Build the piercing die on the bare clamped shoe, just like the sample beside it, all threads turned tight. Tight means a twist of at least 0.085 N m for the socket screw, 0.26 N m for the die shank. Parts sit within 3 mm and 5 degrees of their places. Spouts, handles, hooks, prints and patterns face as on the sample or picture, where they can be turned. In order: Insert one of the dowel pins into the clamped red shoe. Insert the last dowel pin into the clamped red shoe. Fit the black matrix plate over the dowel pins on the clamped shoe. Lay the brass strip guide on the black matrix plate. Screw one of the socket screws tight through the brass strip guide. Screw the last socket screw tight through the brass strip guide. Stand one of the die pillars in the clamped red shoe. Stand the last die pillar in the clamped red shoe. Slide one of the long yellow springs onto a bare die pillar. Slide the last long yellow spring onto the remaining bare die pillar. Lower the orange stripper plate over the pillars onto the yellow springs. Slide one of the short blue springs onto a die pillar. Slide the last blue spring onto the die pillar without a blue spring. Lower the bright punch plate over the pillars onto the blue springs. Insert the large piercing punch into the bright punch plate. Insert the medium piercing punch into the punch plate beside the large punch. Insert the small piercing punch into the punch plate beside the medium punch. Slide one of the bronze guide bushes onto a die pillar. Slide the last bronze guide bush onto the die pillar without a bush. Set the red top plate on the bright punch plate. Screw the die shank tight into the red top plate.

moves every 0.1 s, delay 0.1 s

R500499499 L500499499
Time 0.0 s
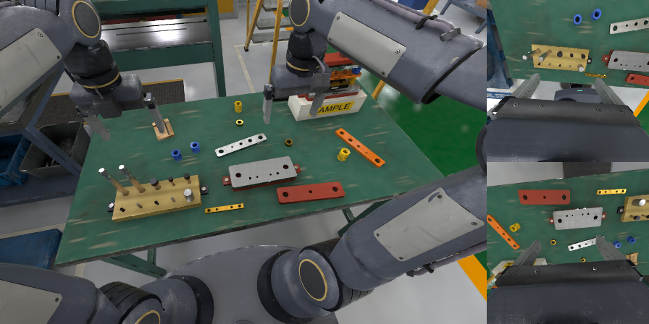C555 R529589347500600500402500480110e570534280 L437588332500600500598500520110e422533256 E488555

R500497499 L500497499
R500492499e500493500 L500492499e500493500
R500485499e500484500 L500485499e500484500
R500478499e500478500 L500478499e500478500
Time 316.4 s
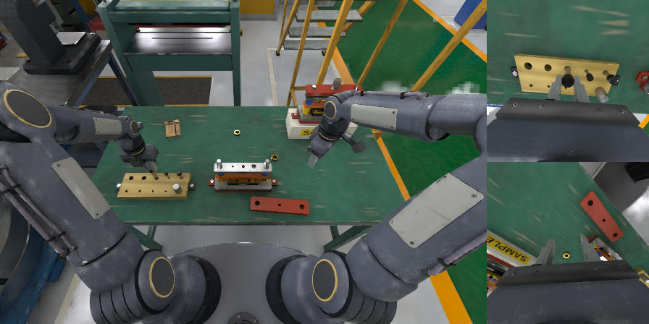C556 R561644349500600500430500429051e583542287 L411666355500600500600500500022e414551300 E500556

L527464508
L538470512
L545478514
L551483515
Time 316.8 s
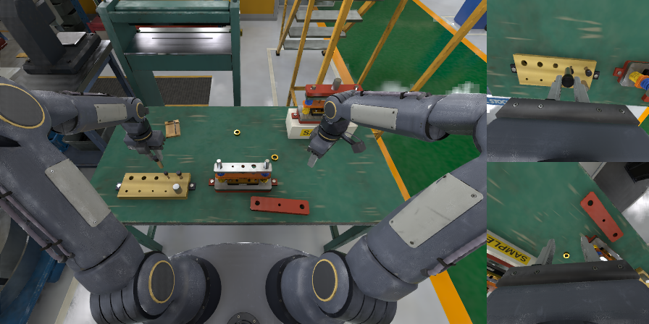C556 R561644349500600500430500429051e583542287 L423655359500600500600500500022e419547298 E500556

L553488514
L556489513
L557489510
L558489506
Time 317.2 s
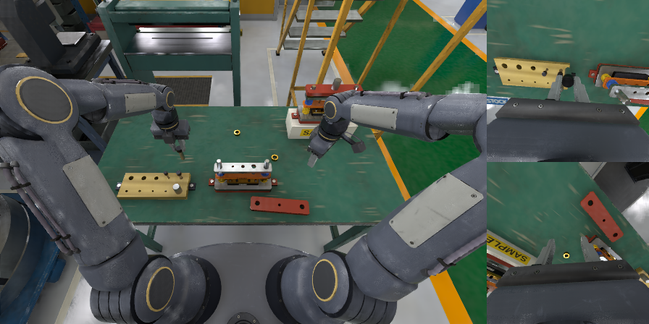C556 R561644349500600500430500429051e583542287 L444650365499600500600501500022e427547302 E500556

L558489502
L556490497
L555490493
L556489489
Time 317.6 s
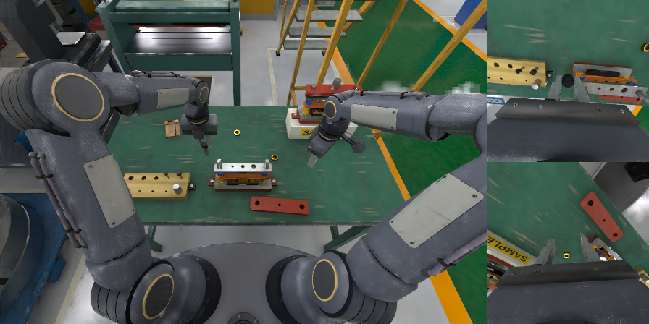C556 R561644349500600500430500429051e583542287 L471645365499600500600501500022e441546305 E500556

L554489486
L556490482
L554492480
R499499499 L553496479500500499500
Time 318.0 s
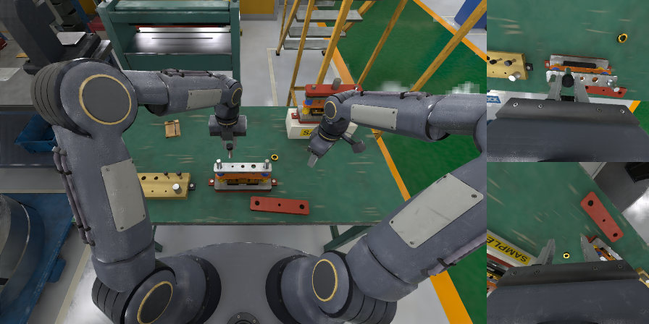C556 R561644349500600500430500429051e583542287 L491642360500600500600500500022e449545305 E500556

L549500481
L534506486
L520510491
L506509496
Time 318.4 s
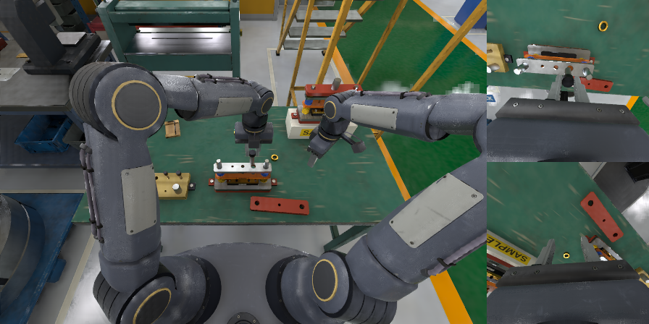C556 R561644349500600500430500429051e583542287 L508643353500600500600500500022e459546305 E500556

hold
hold
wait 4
L498499499
hold
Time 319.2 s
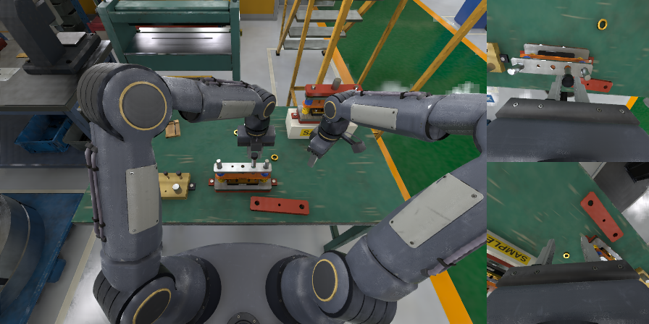C556 R561644349500600500430500429051e583542287 L509645353500600500600500500022e460547306 E500556

hold
hold
L500503499
L500506499
L499508499
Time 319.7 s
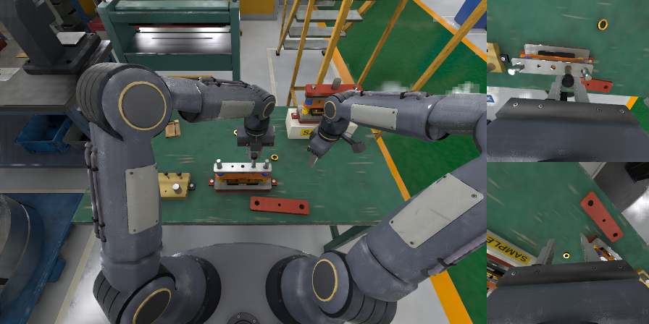C556 R561644349500600500430500429051e583542287 L509645353500600500600500500022e461547306 E500556

L499508500
L499508500
L499508499
L499509499e499505506
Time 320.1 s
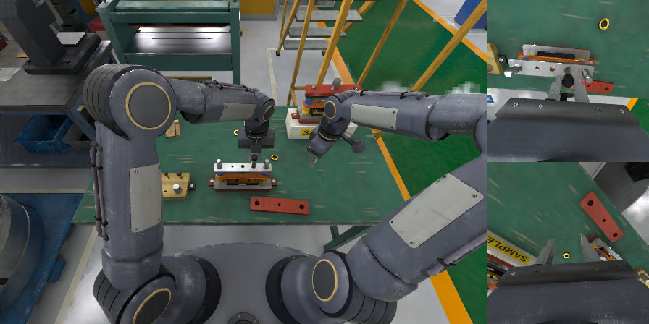C556 R561644349500600500430500429051e583542287 L509648353500600500600500500022e461548307 E500556

hold
hold
hold
L499504499
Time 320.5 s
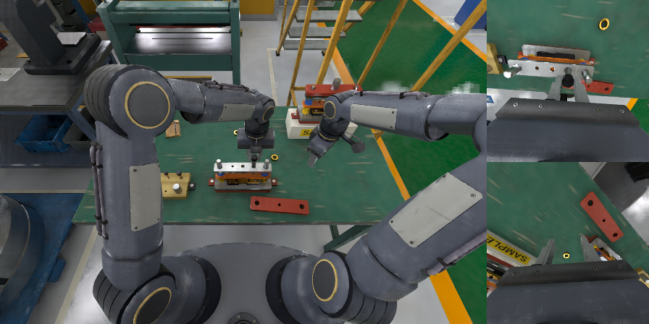C556 R561645349500600500430500429051e583542288 L509648354500600500600500500022e461548308 E500556

L499501499500500500510
hold
L499500499
hold
hold
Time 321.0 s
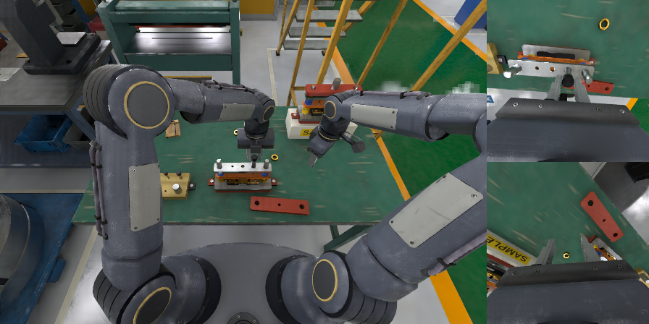C556 R561644349500600500430500429051e583542287 L509648353500600500600500500031e461548308 E500556

hold
hold
L499495499
L499490499
L499487499
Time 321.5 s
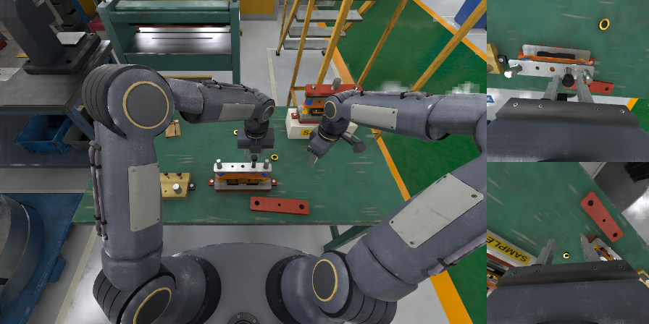C556 R561644349500600500430500429051e583542287 L509647353500600500600500500032e460548307 E500556

L499488498
hold
L500499499
hold
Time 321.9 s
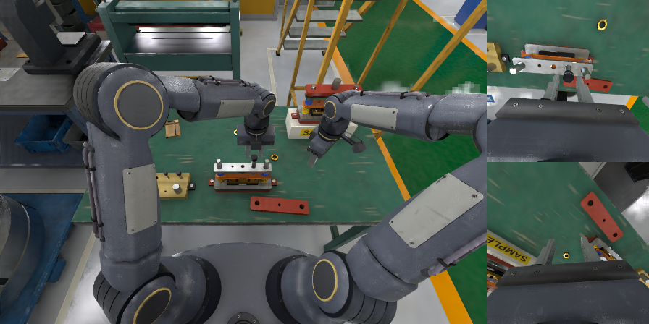C556 R561644349500600500430500429051e583542287 L509644353500600500600500500032e460547306 E500556

L499500500500500500467
hold
L499500499
hold
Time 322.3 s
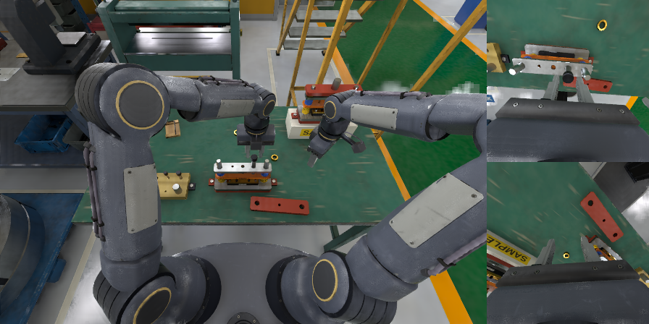C556 R561644349500600500430500429051e583542287 L509644353500600500600500500021e460547306 E500556

hold
hold
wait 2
L499501499
L499505499
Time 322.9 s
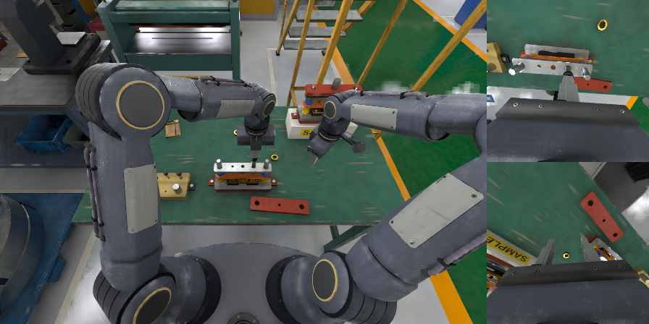C556 R561644349500600500430500429051e583542287 L509644353500600500600500500000e460547306 E500556

L499510499
L499513499
L499518499
L498526499
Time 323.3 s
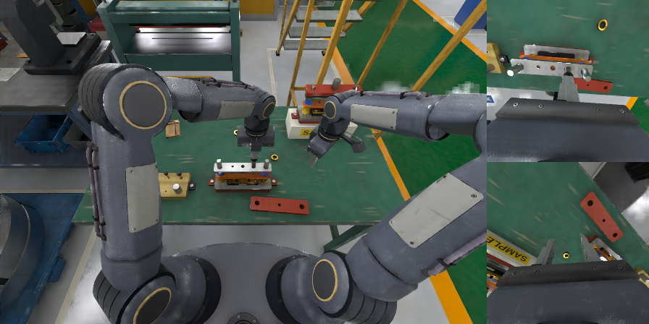C556 R561644349500600500430500429051e583542288 L509646354500600500600500500000e460547307 E500556

L498532499
L498536498
L498533498
L498529498
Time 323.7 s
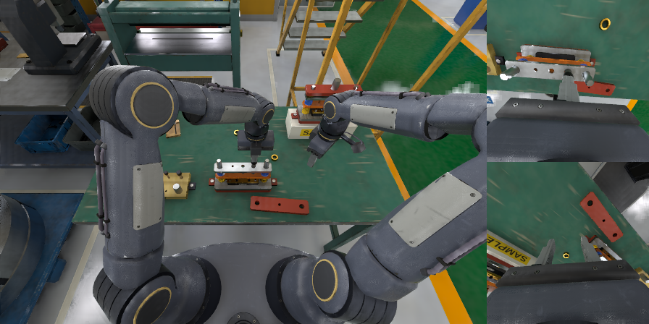C556 R561645350500600500430500429051e583543289 L510652354500600500600500500000e462550310 E500556

L498525499
L498522499
L498519498
L498518498
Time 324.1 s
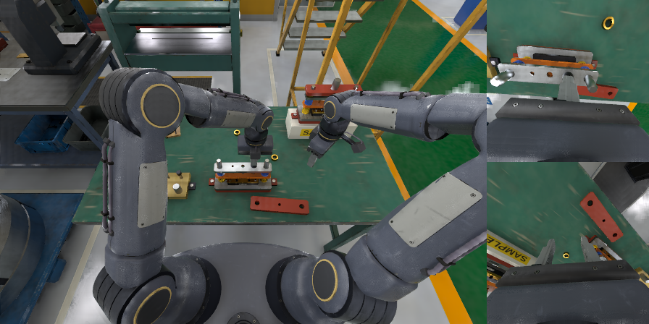C556 R561644350500600500430500429051e583542288 L509657354500600500600500500000e463551312 E500556

L498518498
hold
L498515499500500501500
L499511499
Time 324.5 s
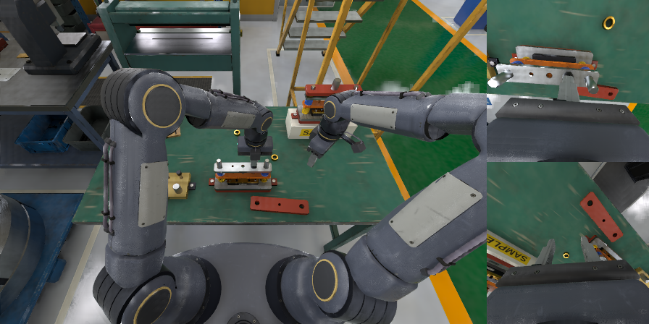C556 R561644350500600500430501429051e583542288 L509658354501600500600499500000e463552312 E500556

L499506499
L499502499
L499500499
hold
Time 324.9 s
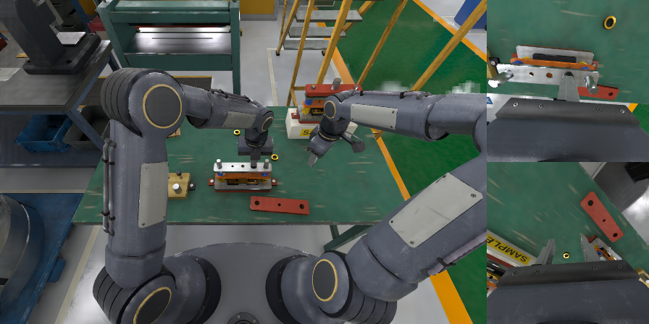C556 R561644349500600500430500429051e583542288 L509657353500600500600500500000e463551311 E500556

hold
hold
hold
R495505504 L497494498
R490512510 L492490496
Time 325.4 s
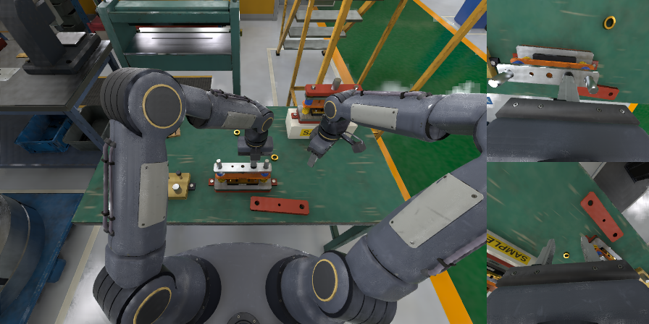C556 R561644349500600500430500429051e583542287 L509657353500600500600500500000e463551311 E500556

R483522521 L479490491
R477530528 L466495484
R473535533 L456500481
R473537534e488532547 L451504479
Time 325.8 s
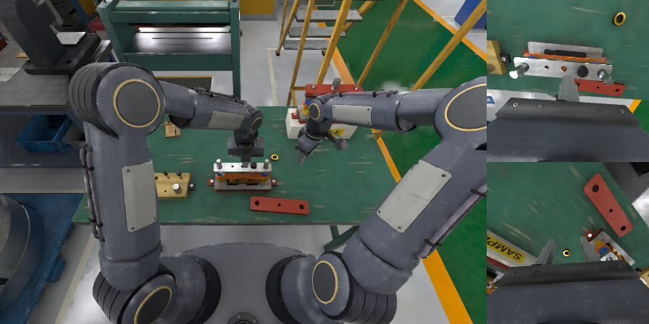C556 R554654359500600500430500429051e581548299 L500654349500600500600500500000e457547307 E500556

R472537535 L447506480
R473536535 L447506485
R473536535 L444507491
R475534532 L444508497500500500533
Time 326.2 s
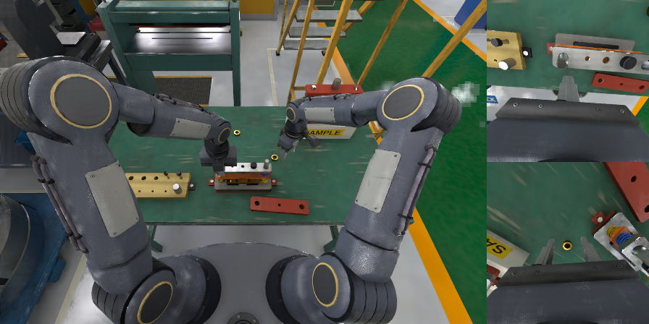C556 R543670374500600500430500429051e574562317 L478657342500600500600500500000e445542300 E500556

R481525524 L446507504
R488516516 L447507510
R494506507 L449507516
R498502502 L450508521
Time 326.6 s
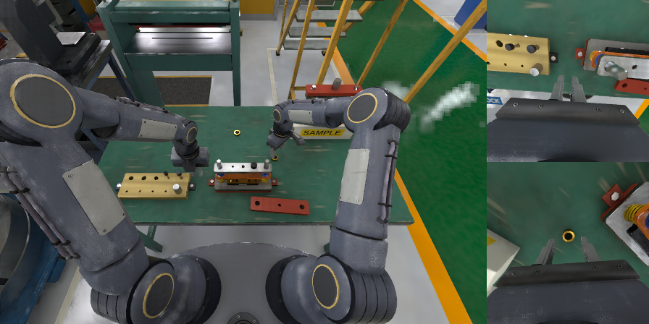C556 R536680383500600500430500429051e567574327 L456660345500600500600500500022e434542298 E500556

L453512522
L459516520
L473517513
L486516506
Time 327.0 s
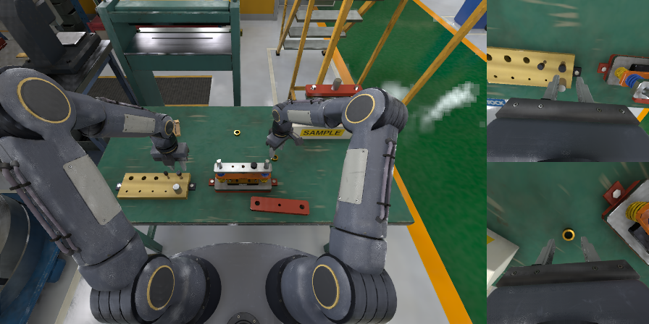C556 R536680383500600500430500429051e567574328 L438666354500600500600500500033e426547302 E500556

L495510501
hold
hold
hold
hold
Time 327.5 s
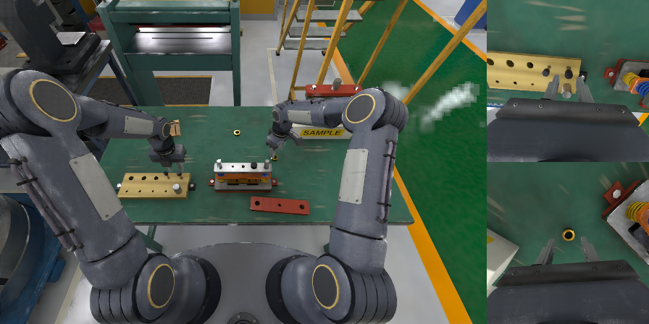C556 R536680383500600500430500429051e567574328 L435669355500600500600500500033e424550305 E500556

hold
L502499500
hold
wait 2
L501507499
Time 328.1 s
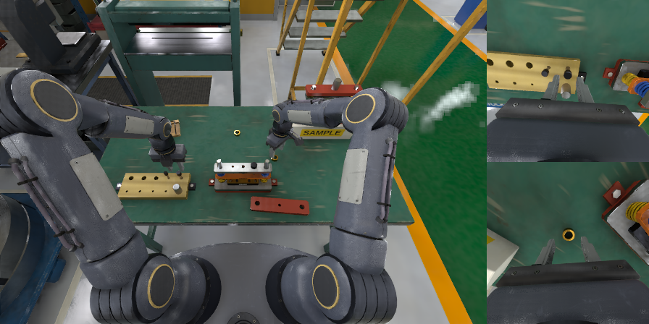C556 R536680383500600500430500429051e567574328 L436669355500600500600500500033e425550305 E500556

L501515499
L500519499
L500517499
L500510499
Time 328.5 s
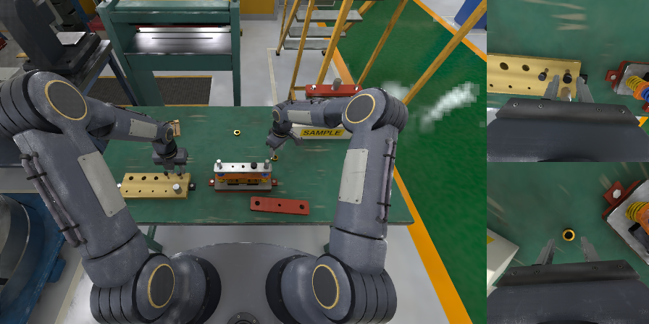C556 R536680383500600500430500429051e567574328 L436675355500600500600500500033e425553308 E500556

hold
L500499499
L500499499500500500467
hold
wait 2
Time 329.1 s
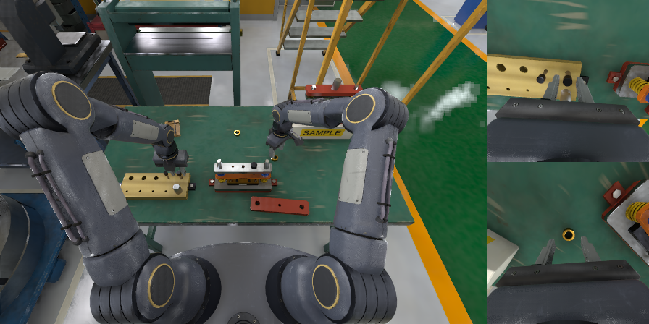C556 R536680383500600500430500429051e567574328 L436677355500600500600500500033e425554310 E500556

hold
hold
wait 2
L500491499
L501483499
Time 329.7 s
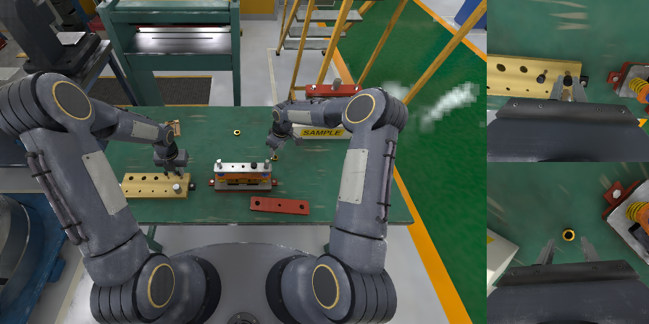C556 R536680383500600500430500429051e567574328 L436677355500600500600500500017e425554310 E500556

L506475502
L513474505
L526473512e508495497
L537474517
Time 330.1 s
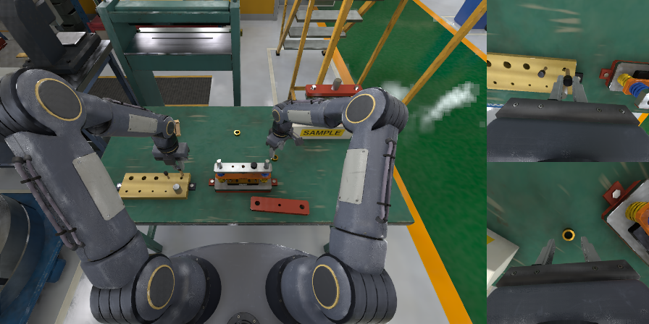C556 R536680383500600500430500429051e567574328 L439667356500600500600500500017e426550306 E500556

L544476520
L548477520
L551477515
L553476508
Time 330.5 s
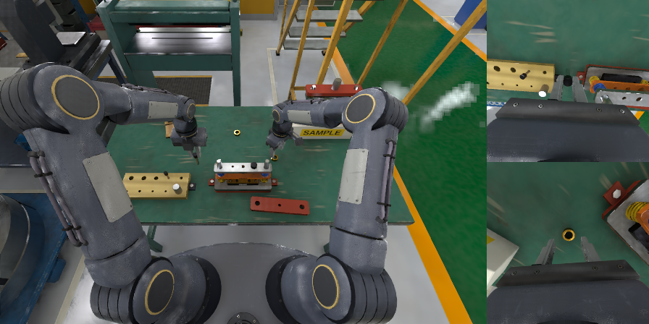C556 R536680383500600500430500429051e566574328 L457657365500600500600500500017e433549307 E500556

L553475499
L552476491
L551477483
L548479478
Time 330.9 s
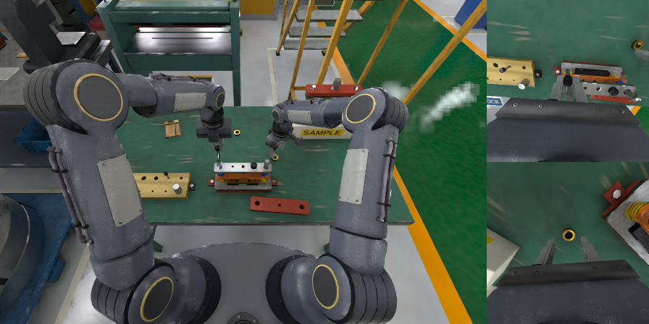C556 R536680383500600500430500429051e566574328 L482647363500600500600500500017e446546306 E500556

L545483475
L540490476
L530500481
L515508490
